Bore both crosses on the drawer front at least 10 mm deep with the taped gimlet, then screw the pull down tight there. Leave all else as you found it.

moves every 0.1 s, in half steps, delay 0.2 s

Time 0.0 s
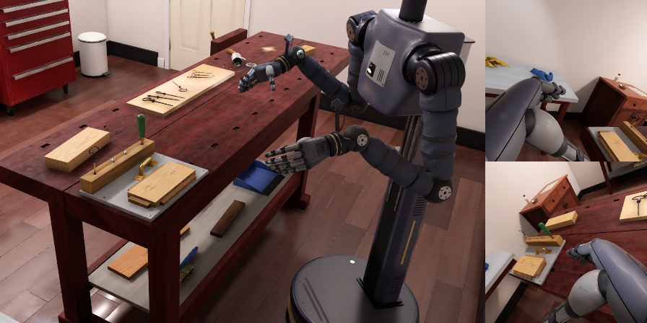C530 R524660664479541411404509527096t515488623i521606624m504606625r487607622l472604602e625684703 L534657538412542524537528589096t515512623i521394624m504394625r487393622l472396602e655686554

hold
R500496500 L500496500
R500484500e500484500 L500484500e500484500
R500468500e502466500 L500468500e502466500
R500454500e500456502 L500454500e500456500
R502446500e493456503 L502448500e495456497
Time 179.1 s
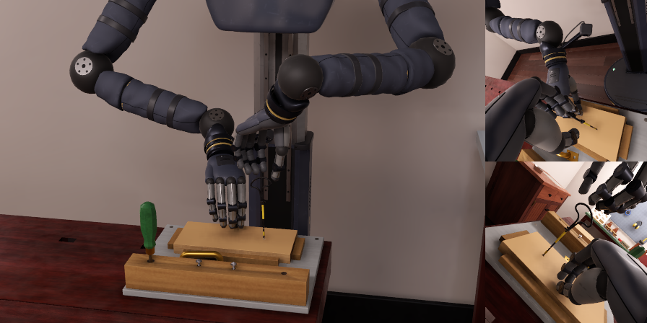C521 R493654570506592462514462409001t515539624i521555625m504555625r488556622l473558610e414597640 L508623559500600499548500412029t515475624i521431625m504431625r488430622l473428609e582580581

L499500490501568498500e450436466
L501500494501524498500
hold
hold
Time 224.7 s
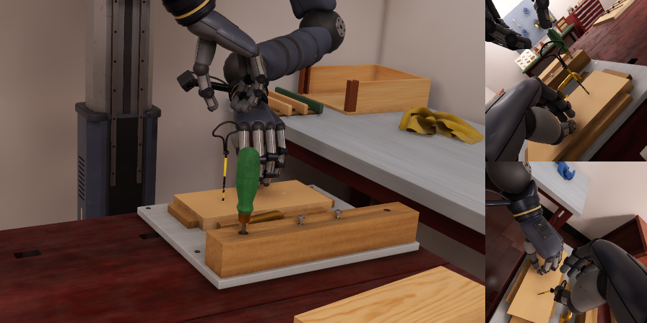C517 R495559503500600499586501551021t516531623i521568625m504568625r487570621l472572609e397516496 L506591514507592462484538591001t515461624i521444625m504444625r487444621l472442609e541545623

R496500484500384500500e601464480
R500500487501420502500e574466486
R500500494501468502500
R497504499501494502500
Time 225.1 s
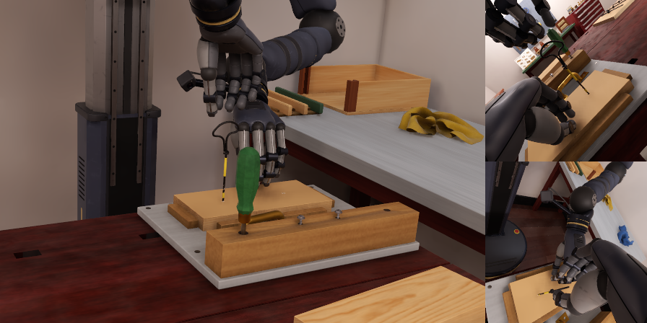C517 R493559501501600499520500598029t515525624i521569626m504569626r487570621l472572609e415510492 L506591514507592462484538591001t515461624i521444625m504444625r487444621l472442609e541545623

R497502499
R501504497
R511522496500492500500
R519544495499482498500t500502501i500496500m500497500r500498500l501497500 Lt500514504
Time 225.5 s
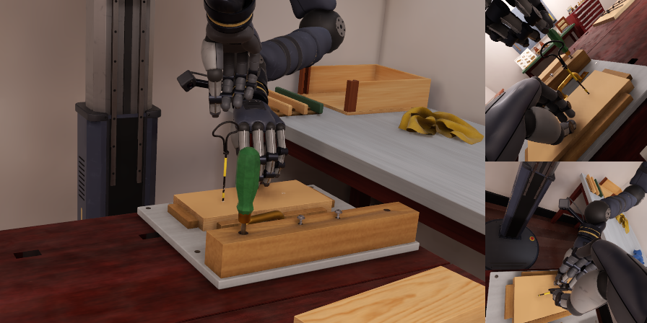C517 R493559500501600500506500600029t515525624i521569626m504569626r487570621l472572609e419508491 L506591514507592462484538591001t515461624i521444625m504444625r487444621l472442609e541545623

R517550494499486498500t500504501i500494500m500494500r500495500l501495500
R509544497t500505500i500494500l500495500 Lt500514503
R501532497t500507500i500494500m500494500r500495500l500495500
R499520498t500506500i500494500m500494500r500495500l500495500
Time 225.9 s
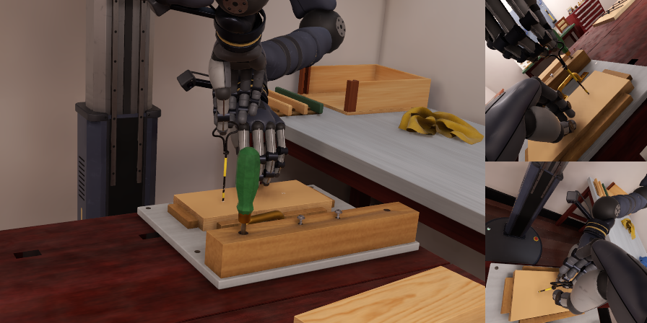C517 R496566500501600500497500600024t515526625i521565626m504566626r487568621l473569609e425510493 L506591514506592462484538591001t515460625i521444625m504444625r487444621l472442609e541545623

Rt500505500i500494500m500494500r500495500l500494500
R501502497500502500500t500506499i500493499m500494499r500495500l500495500
R501500497t500506499i500493499m500494499r500495500l500494500
R499500498500504500500t500505500i500494500m500494500r500495500l500494500
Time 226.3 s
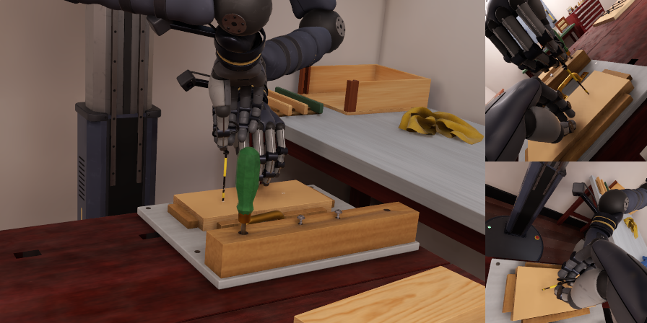C517 R496571499501600500497500600010t515533625i521558626m504558626r487561621l472563609e425511494 L506591514506592462484538591001t515461625i521444625m504444625r487444621l472442609e541545623

Rt500504500r500495500l500494500
R501502497500504500500t500502499i500498499m500499499r500493500l500494500 Lt500515502
R501506497500504500500t501514494i499493496m500496497r500492500l500494500
R501508497500506500500t502521491i499490495m500494496
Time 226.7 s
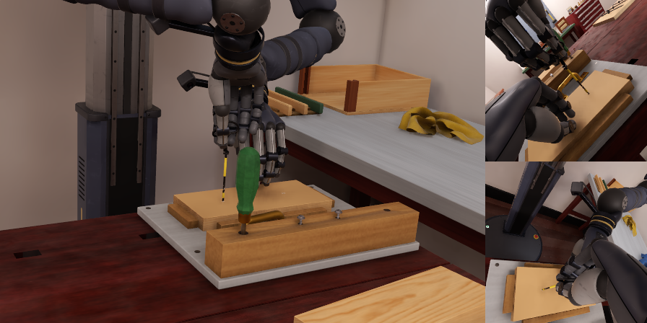C517 R496571499502600500500500600000t515538625i521552626m504553626r487555622l472555610e425512494 L506591514506592462484538591001t515461625i521444625m504444625r487444621l472442609e541545623

R499510498501538502500t503524489i499489495m501493496 Lt499515503
R500510500501578502500t503525487i499488494m501493496e430518502
R497506503501598502500t503526485i499486492m501493496e406520504
R496502506502604499500t506528484i499482491 Lt500514503
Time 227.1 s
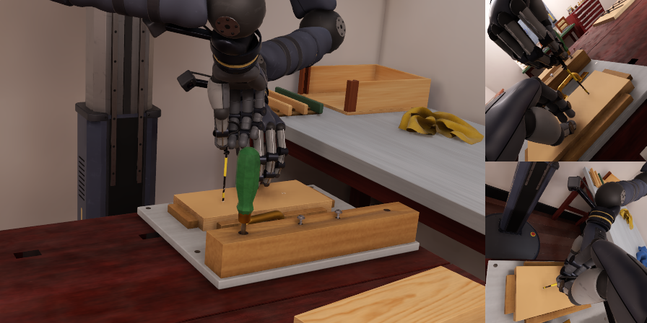C517 R496572499501600499512500599000t516545622i521548624m504550624r487547622l472549610e422513494 L506591514506592462484538591002t515462624i521444625m504444625r487444621l472442609e541545623

R499502504502604499500t508530481i499481490m500491496
R502502506502602499500 Lt500514503
R504500505501598497500t508527484i499484492e436524530
R506498506501594497500t508528483 Lt500514503
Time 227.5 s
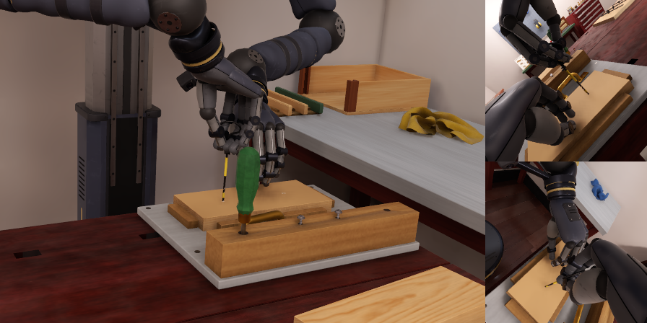C517 R495573500499600499576501564000t512548621i520547623m504551624r487547622l472549610e402517496 L506591514507592462484538591002t515461624i521444625m504444625r487444621l472442609e541545623

R508498504502594499500t509527484i498486493
R509500501500598500500t509530480i499485491m503490495e494556555 Lt501514503
R509498501499602498500
R511498500499604498500t509531480i498485492m502489495
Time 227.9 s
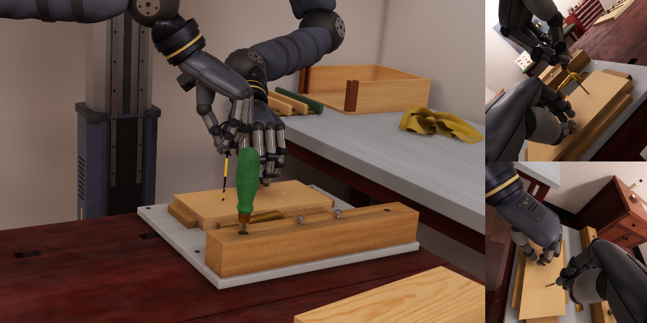C517 R495573502499600500600501500000t512549620i520545623m502551624r487547622l472549610e392523503 L506591514507592462484538591002t515461624i521444625m504444625r487444621l472442609e541545623

R513498500499606498500m500489495
R513498500499608498500
R514498497499606498500
R512498493499606498500e602532563
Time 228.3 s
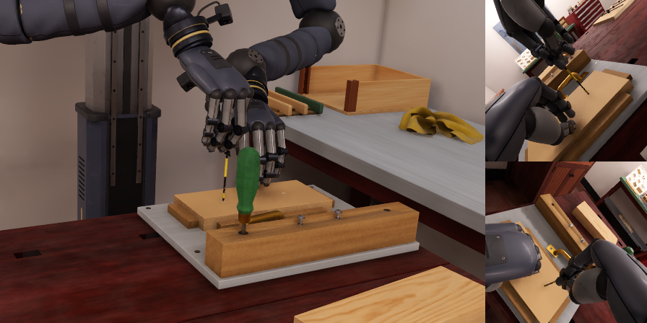C517 R496573502499600500572501431000t513549621i521544623m506552624r487547622l472549610e399538518 L506591514507592462484538591002t515461624i521444625m504444625r487444621l472442609e541545623

R511498494497590499500t505520489i498490495m499493497e589516546
Rt501504499i500499500m500499500e547506523
R502496495497508499500t500499500i500501500m500502500r500501500l500501500
R501490496499490498500t501498500i500503500m501504501r500503500l500503500
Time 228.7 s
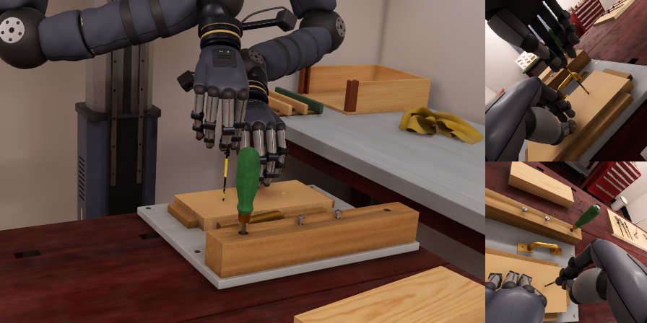C517 R498573502500600501507501400000t513548621i521544623m506551624r487547622l472549610e418546532 L506591514507592462484538591001t515461624i521444625m504444625r487444621l472442609e541545623

R501480497500480500500t502497500i500503500m501505501r500505500l500504500
R500464500498468501500t502494500i500509500m501507500r500508500l500507500
R501452502498458501500t503481502i500520501m500512500r500517500l500518500
R499446503500454500500t504472501i499527499m499517499r500520501l500520500 Lt501513503
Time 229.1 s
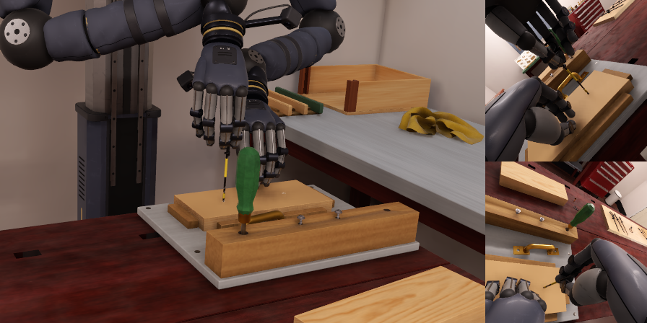C517 R498571501500600500509500400000t512544622i523550624m506555625r487550621l472552609e418545532 L506591514507592462484538591002t515461624i521444625m504444625r487444621l472442609e541545623

R494458500501444502500t502486502i499510501m497508499r500509500l500508500
R493480498501418502500i499502501m497505500r500505500l501505499e430466442
R490496497503396501500t500504501i499496501m498498501e411450430
R490502497503386501500m500497500
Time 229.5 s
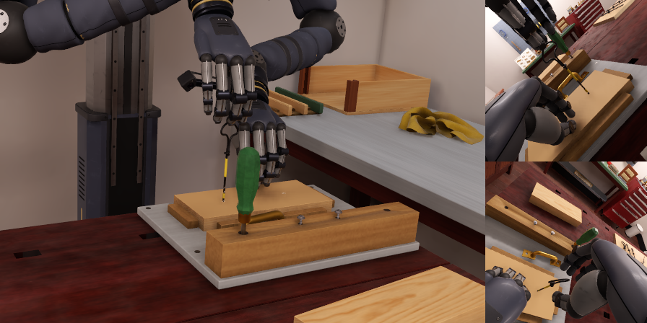C517 R498561502500600499543499410037t515520624i522573625m506572625r487569622l472570610e411542524 L506591514506592462484538591001t516461624i521444625m504444625r487444621l472442609e541545623

R492502495502386499500m500497500l500501500
R493502492502390499500
R495502491502394499500
R498502490502396499500
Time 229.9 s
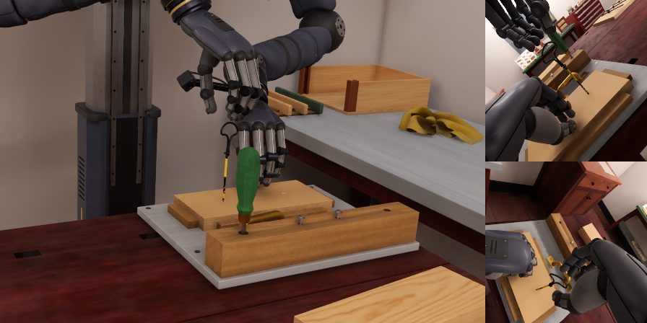C517 R496560502499600499595501469030t515524625i521569626m504570625r487570622l473572609e395530509 L506591514507592462484538591002t515461624i521444625m504444625r487444621l472442609e541545623

R498502488502396499500
R500502487503392501500
R502502489503388501500
R505502490503386501500
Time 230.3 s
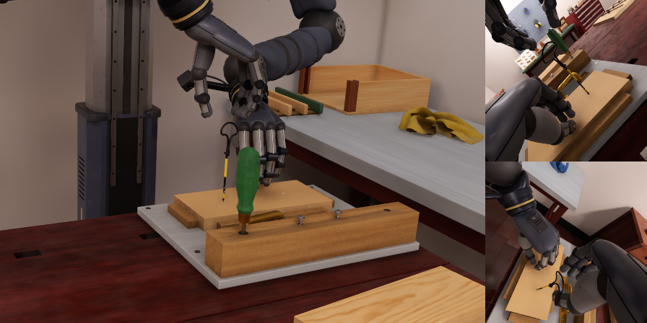C517 R495560500500600499589501545030t516524625i521569626m504569625r487570622l472572609e397519498 L506591514507592462484538591002t515461624i521444625m504444625r487444621l472442609e541545623

R505502492500384500500e610462479
R508502493500384500500e612456487
R508500493501384502500e612456498
R509500495501384502500e607434495
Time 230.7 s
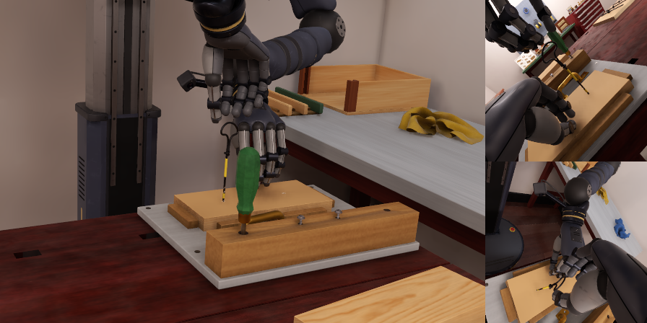C517 R495560499501600500525500597030t516524625i521569626m504569625r487570622l472572609e417512493 L506591514507592462484538591002t515461624i521444625m504444625r487444621l472442609e541545623

R509502497499390503500e594420496
R504500494499428503500e559446500
Lt500513503
R499502496500496500500
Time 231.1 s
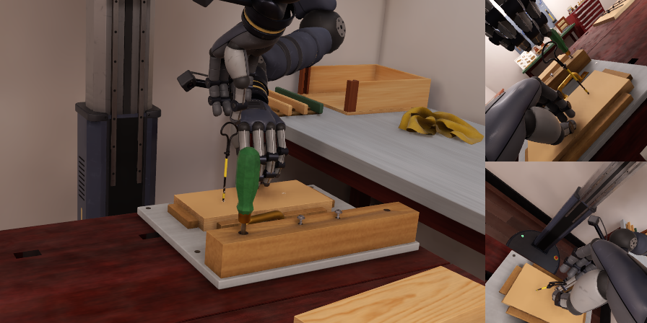C517 R497560498501600500444500583030t516524625i521569626m504569625r487570622l472572609e439499492 L506591514507592462484538591002t515461624i521444625m504444625r487444621l472442609e541545623

hold
R499504498
R494514496503500501500
R489528493504500505500t499504500i500495500m500497500r500496500l500497500
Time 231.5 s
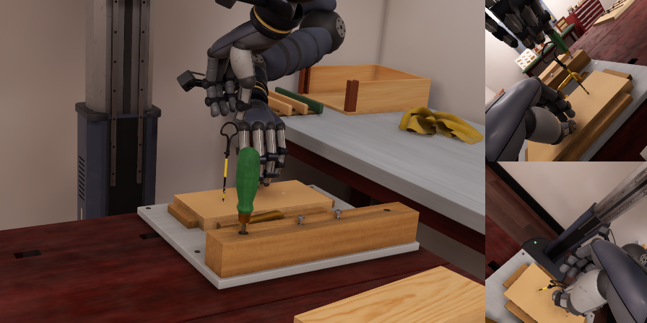C517 R497560498500600500435500576030t516524625i521569626m504569625r487570622l472572609e442496492 L506591514507592462484538591002t515461624i521444625m504444625r487444621l472442609e541545623

R491536493503500503500t499506500i500494500m500495500r500494500l500495500
R497538497i500494500m500495500l500495500
R499530498t500505500i500493500m500495500r500494500l500495500
R500518500t500505500i500494500m500495500r500494500l500495500 Lt500514503
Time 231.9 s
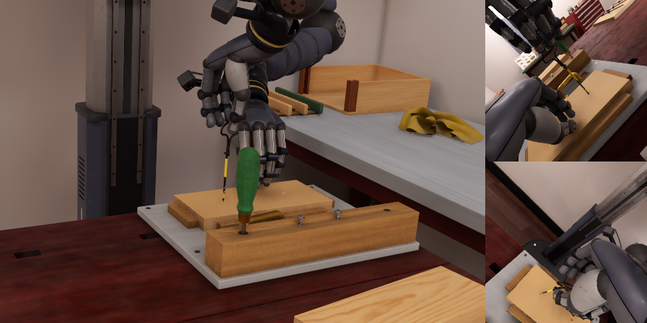C517 R495565497498600502435497576024t515527625i521566626m504567625r487566622l472569609e442499493 L506591514506592462484538591001t515461624i521444625m504444625r487444621l472442609e541545623

R499508498500502500500t500505500i500493500m500495500r500494500l500495500
Rt500505500i500493500m500495500r501494500l500495500
R499502498500504500500t500505500i500493500m500495500r501499500l500495500
Rt500505500i500494499m500495500l500495500
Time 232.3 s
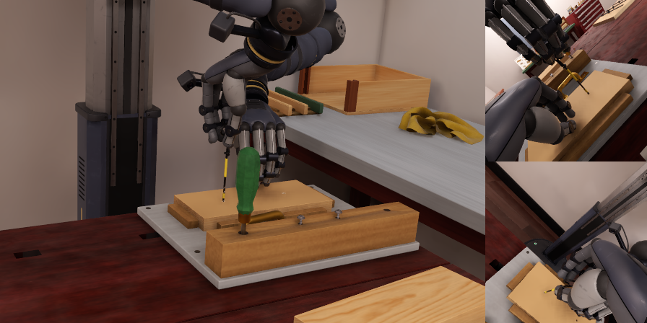C517 R495570497499600502435497576011t515533625i521558626m504560625r487559622l472563609e443501494 L506591514506592462484538591001t515461624i521444625m504444625r487444621l472442609e541545623

R501500497500504500500t500505500m500495500r500500499l500495500
R501500497500504500500t500506500m500495500l500495500
R501502497500504500500t501510496i500494498m500498498r500498499l500492500 Lt499514503
R502504499500508500500t503523489i499486494m501494496r500496499
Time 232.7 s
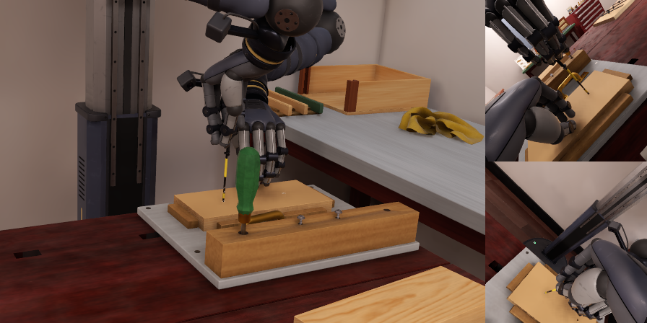C517 R495570497499600502437497578000t515539625i521551626m504555626r488559622l472557609e442501494 L506591514507592462484538591001t515461624i521444625m504444625r487444621l472442609e541545623

R496506506497544499500t505535480i498479490m501490494r501494498l501496500
R490506512495586498500t507539475i496477488m501489494e415516478
R488504515497608497500t507537476r501495498e391516476
R493500517499614498500t508535478
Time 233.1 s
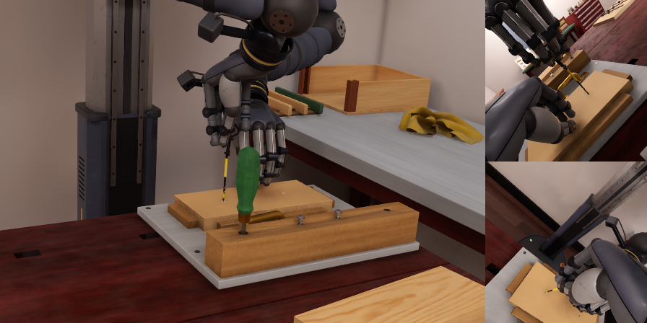C517 R495570497499600501449499586000t514543623i523548625m504554625r488557622l472549609e438503493 L506591514506592462484538591002t515461624i521444625m504444625r487444621l472442609e541545623

R500500519500614500500r500496498
R504500518500614500500m500490495
R509498514501608497500e404506505
R510498511501600497500
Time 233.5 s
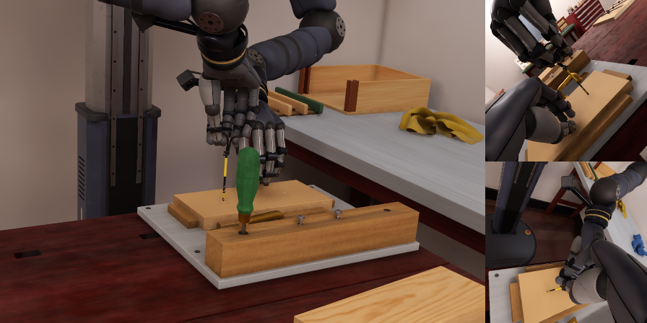C517 R493571501499600499528501596000t512546622i521547624m505552624r488557621l472549609e415507490 L506591514506592462484538591002t514461625i521444625m504444625r487444621l472442609e541545623

R512498510501594497500e438508512 Lt500513502
R516498509499590498500t508531481i497482490m501491495r501495498e450542531
R517498507499590498500t507524487i498486493m501493497r501496499e464582560
R518498502500596500500t508528484i498484492m501492496e481598577 Lt501514503
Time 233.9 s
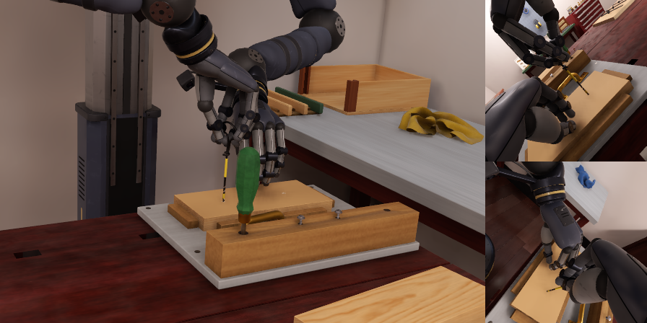C517 R494571503499600500586501551000t512547621i521545624m504553624r487557621l472549609e398508492 L506591514506592462485538591002t514461624i521444625m504444625r487444621l472442609e541545623

R518498498500600500500t509533479i497481489m500490495r500495498e504588575
R519498495498604501500t509534478
R520498491498610501500i498481489m501489494r500494497
R518498485498614501500
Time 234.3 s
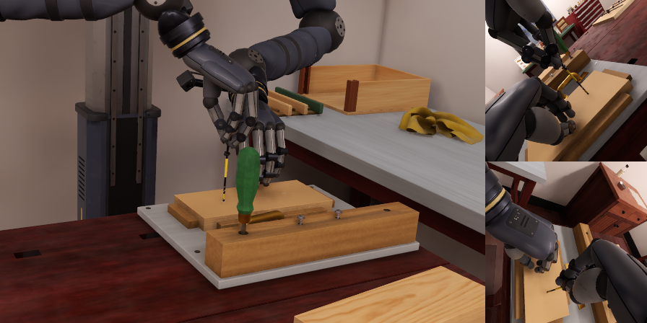C517 R497571504500600501599500484000t511547622i521545624m504553625r488558622l472549609e394526506 L506591514507592462485538591001t514461624i521444625m504444625r487444621l472442609e541545623

R515496482498614501500t509533479
R509496484498580501500t507526485i499489494m499493496r501498499l499503501
R503496490497530503500t505502497i501510502m499506499r500506500l498513502
R500492494499500503500t504478503i501526503m499517501r500516500l499525501
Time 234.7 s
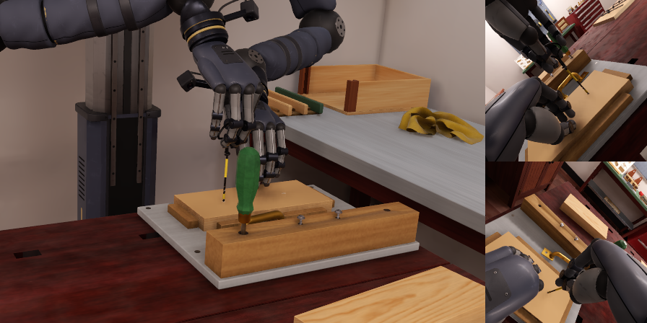C517 R501571503501600501556500417000t512547621i521543623m506553625r487557621l472549609e407540521 L506591514507592462484538591001t515461624i521444625m504444625r487444621l472442609e541545623

R498486494499488503500t504471503i501529502m500521501r500513500l500523500
R497478497499476503500i501523501m500515501r500512500l503516498
R497470503501462502500i500510500l502507498e476478464 Lt500514503
R498460505501454502500e474472456
